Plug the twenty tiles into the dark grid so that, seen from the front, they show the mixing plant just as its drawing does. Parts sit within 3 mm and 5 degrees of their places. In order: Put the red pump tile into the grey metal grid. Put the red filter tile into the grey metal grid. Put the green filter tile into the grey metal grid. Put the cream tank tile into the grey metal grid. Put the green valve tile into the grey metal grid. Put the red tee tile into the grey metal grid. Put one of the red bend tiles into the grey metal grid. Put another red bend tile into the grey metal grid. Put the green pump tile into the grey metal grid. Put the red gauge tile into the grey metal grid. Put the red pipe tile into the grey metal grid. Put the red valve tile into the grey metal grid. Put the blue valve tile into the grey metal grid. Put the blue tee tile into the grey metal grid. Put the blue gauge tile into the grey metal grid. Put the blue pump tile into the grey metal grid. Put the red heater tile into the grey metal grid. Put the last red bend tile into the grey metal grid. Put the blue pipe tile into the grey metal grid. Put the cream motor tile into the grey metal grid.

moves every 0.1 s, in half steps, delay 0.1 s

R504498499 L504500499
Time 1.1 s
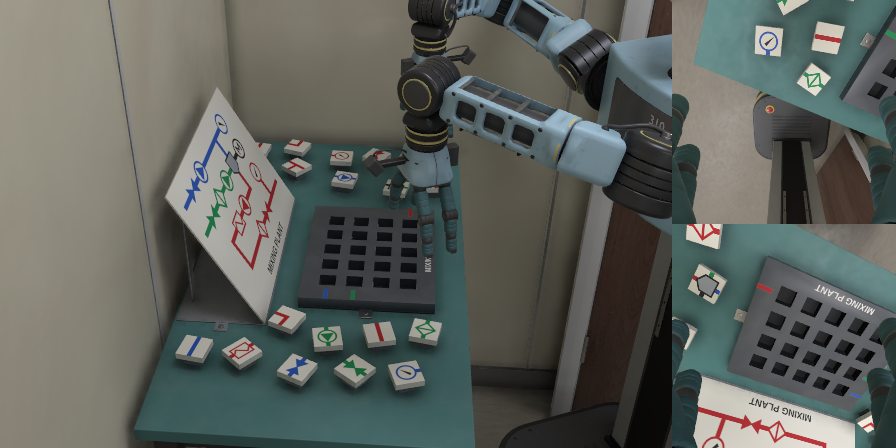C534 R549691625500600500533500405112t519434631i519566631m481566631r481434631e592654685 L538681520500600500468500595112t519566631i519434631m481434631r481566631e604638483

R504500499
Re500494500 Le498498500
Re500488500 Le498492498
Re500482502 L502500498e497486494
Re500480502 Le497482494
R502500500e502476502 Le496478493
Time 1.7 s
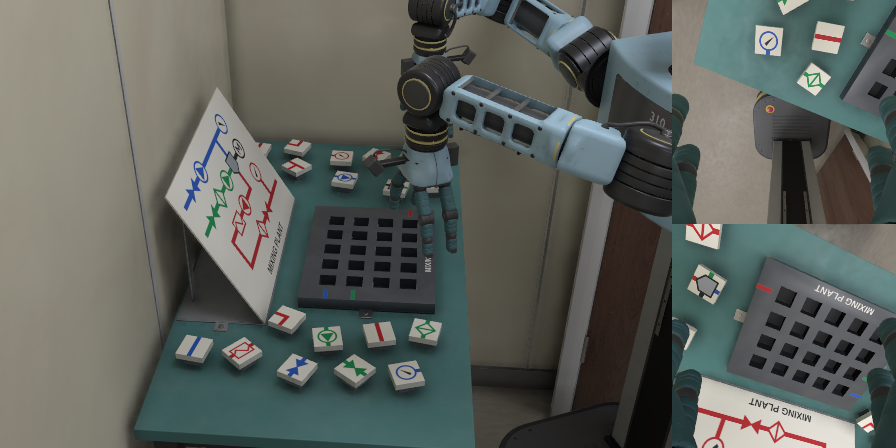C534 R549691625500600500533500405112t519434631i519566631m481566631r481434631e593653685 L538681520500600500468500595112t519566631i519434631m481434631r481566631e604636482

Re503472504 Le496476493
Re503466504 Le496472493
Re503464504 Le496472493
Re502462502 Le496470493
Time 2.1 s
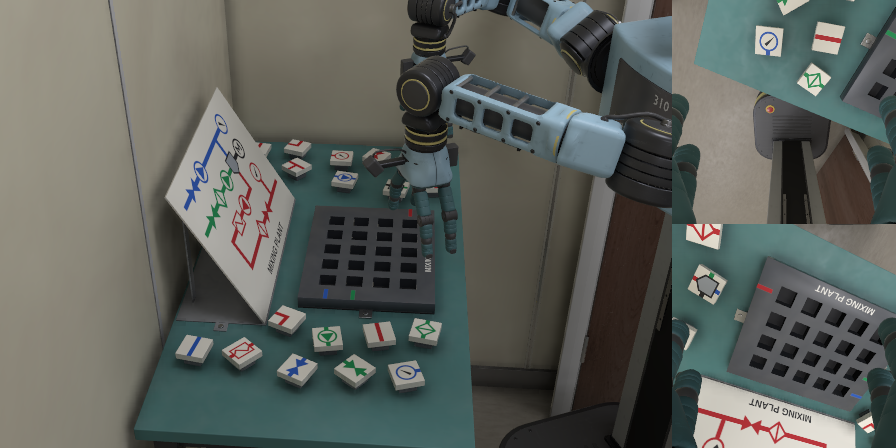C534 R549691625500600500533500406112t519434631i519566631m481566631r481434631e593647686 L538681520500600500468500595112t519566631i519434631m481434631r481566631e604631481

Re502462502 Le497472494
Re502462502 Le497472494
Re500464500 Le497474496
Re500466500 L504498499e497476496
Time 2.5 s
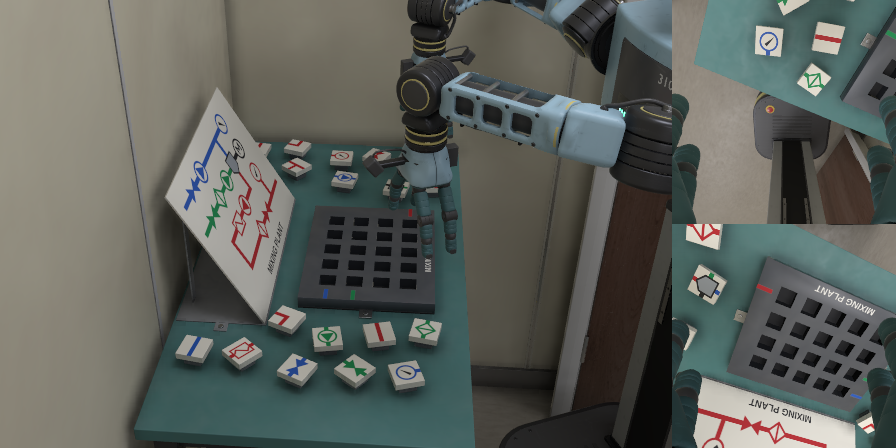C534 R549691625500600500533500405112t519434631i519566631m481566631r481434631e594643686 L538681520500600500468500595112t519566631i519434631m481434631r481566631e603627480

R504496497e500470500 Le498480498
Re500476500
hold
hold
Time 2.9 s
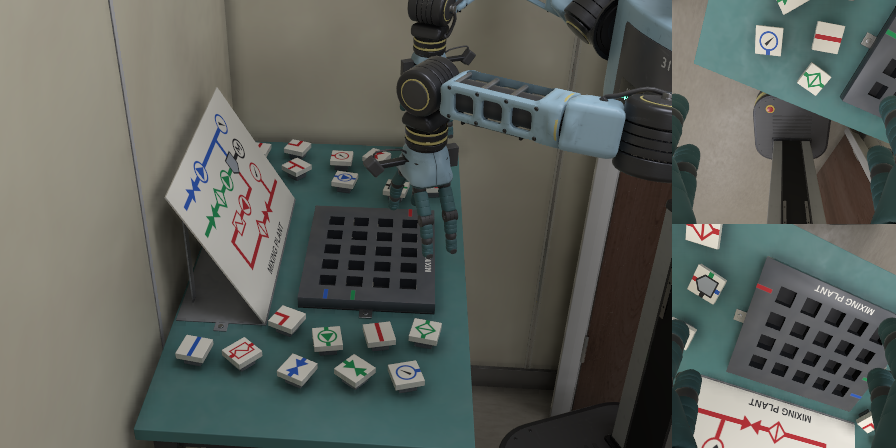C534 R549691624500600500533500406112t519434631i519566631m481566631r481434631e594637686 L538681520500600500468500595112t519566631i519434631m481434631r481566631e603623479

hold
L504496499
hold
R502498500500498502500
R498498500502494502500
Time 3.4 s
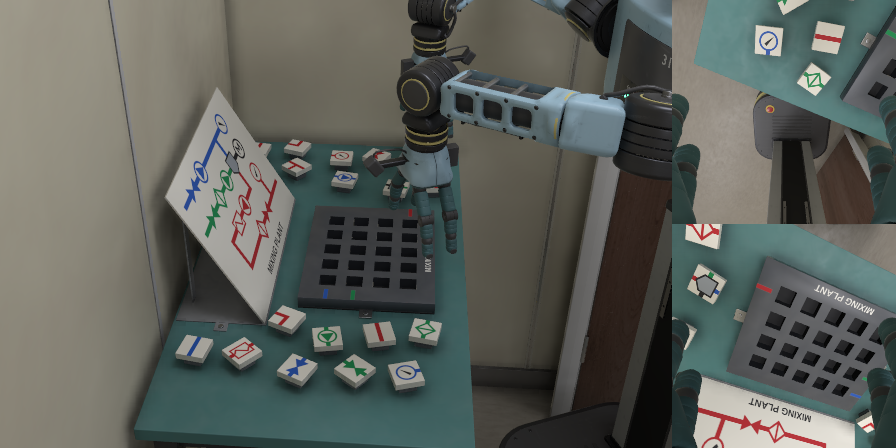C534 R549691624500600500533500406112t519434631i519566631m481566631r481434631e594637686 L538681520500600500468500595112t519566631i519434631m481434631r481566631e603623479

R496496503502490502500
R492496502505486503500
R488496502505482503500
R486496501505478505500
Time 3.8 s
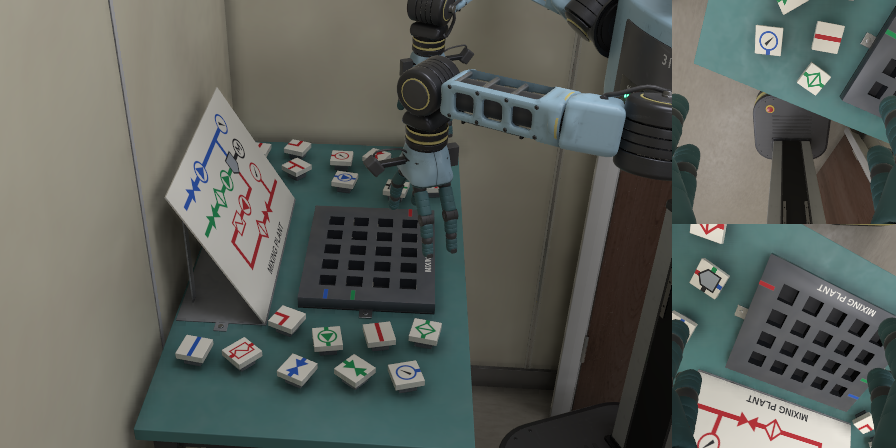C534 R548690625499600501537502407112t519434631i519566631m481566631r481434631e594636686 L538681520500600500468500595112t519566631i519434631m481434631r481566631e603623479

R484496499505472505500
R481496498507468505500e482492491 Le498502500
R478498494507462505500e477494488
R477500488507458505500e473498487
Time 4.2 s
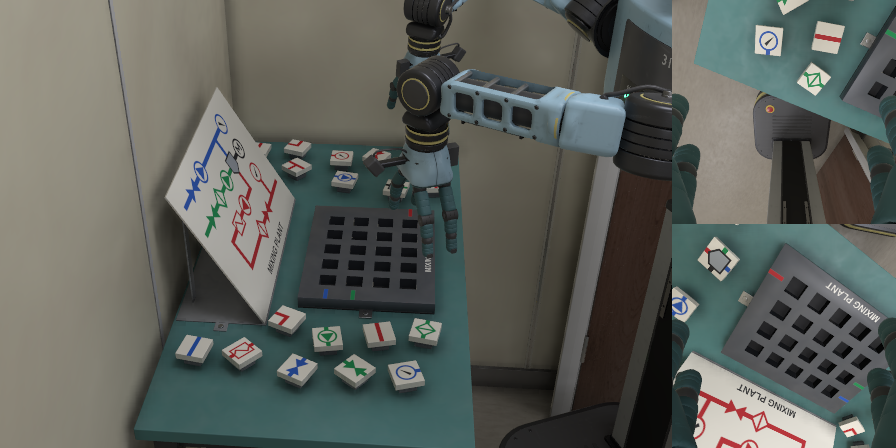C534 R545690625496600504551506414112t519434631i519566631m481566631r481434631e592634685 L538681520500600500468500595112t519566631i519434631m481434631r481566631e603623479

R476500482505454505500e473500485
R475502476505452505500e472508483 Le498500502
R476504472503448504500e470512483
R477508468501446504500e472520481 Le498500502
